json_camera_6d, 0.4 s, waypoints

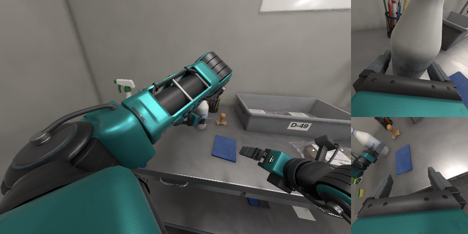R 261 135 381, 2 12 99, 85 52 -8, 94. L 155 -3 705, 75 -4 66, 62 40 -68, 94. Camera 416, 0 -86 -51
{"right": {"position": [0.261, 0.135, 0.381], "rotation": [0.530, -0.843, 0.097, 0.848, 0.524, -0.078], "gripper": 0.094}, "left": {"position": [0.155, -0.003, 0.705], "rotation": [0.240, -0.917, -0.320, 0.620, 0.398, -0.676], "gripper": 0.094}}

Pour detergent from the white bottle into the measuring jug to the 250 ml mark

{"right": {"position": [0.261, 0.135, 0.381], "rotation": [0.530, -0.843, 0.097, 0.848, 0.524, -0.078], "gripper": 0.094}, "left": {"position": [0.155, -0.003, 0.705], "rotation": [0.240, -0.916, -0.320, 0.620, 0.399, -0.676], "gripper": 0.054}}
